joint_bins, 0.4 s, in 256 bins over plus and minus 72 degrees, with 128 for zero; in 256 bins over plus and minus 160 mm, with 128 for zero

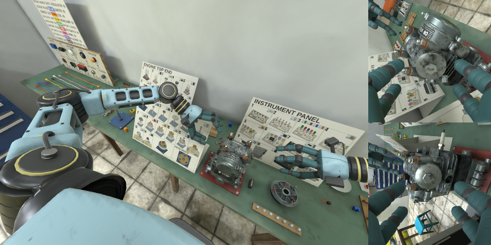R joints 23 32 -9 104 93 -93 113, 454 -128 1055, -2 84 -54, 17 -53 -83, 60, tips 18 -38 131, 19 38 131, -19 38 131, -19 -39 131. L joints 59 68 -70 110 128 -52 -39, 439 117 1045, 2 -84 -54, -50 46 -74, 61, tips 19 38 131, 19 -39 131, -19 -47 130, -19 40 131. Torso joints 767. Base. Head 31 49. Camera 121 41 1465, 56 34 -75, 52 -85 0

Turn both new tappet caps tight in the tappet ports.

128 128 128 128 128 128 128 138 128 128 128 128 128 128 128 128 128 128 128 128 130 139 134 133 135 121 129 138 128 128 128 128 128 128 128 129 129 128 128 128 128 128 128 128 128 128
